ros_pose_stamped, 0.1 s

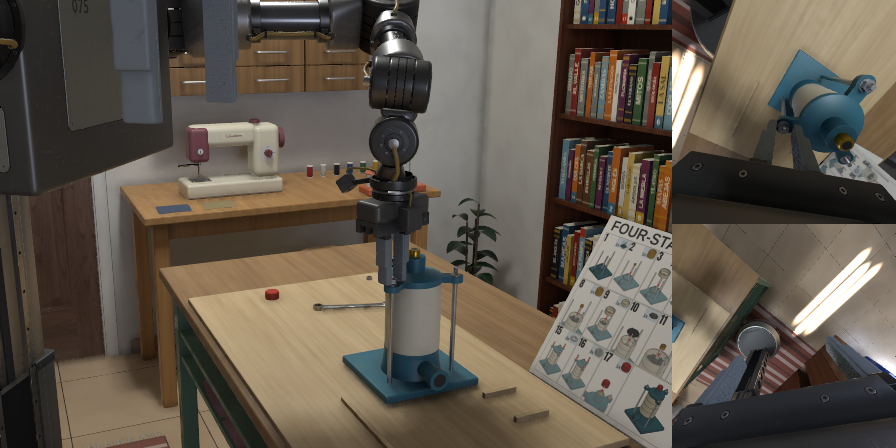R 425 -435 537, 0 0 -100, 0 -100 0, 110. L 469 199 209, 1 1 -100, 58 81 1, 22. Base. Camera 622 -879 579, -21 94 -26, 98 22 0
right_pose: {position: {x: 0.4251, y: -0.4345, z: 0.5366}, orientation: {x: -1.000, y: 0.000, z: 0.000, w: 0.000}}
right_gripper: {position: 0.1100}
left_pose: {position: {x: 0.4689, y: 0.1986, z: 0.2092}, orientation: {x: 0.306, y: 0.952, z: 0.006, w: 0.004}}
left_gripper: {position: 0.0215}
base: {forward: 0.0000, left: 0.0000, turn_left: 0.000}

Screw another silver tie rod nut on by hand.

right_pose: {position: {x: 0.4252, y: -0.4345, z: 0.5365}, orientation: {x: -1.000, y: 0.000, z: -0.001, w: 0.000}}
left_pose: {position: {x: 0.4690, y: 0.1985, z: 0.2093}, orientation: {x: 0.308, y: 0.951, z: 0.006, w: 0.004}}
left_gripper: {position: 0.0105}
base: {forward: -0.0001, left: 0.0001, turn_left: 0.000}
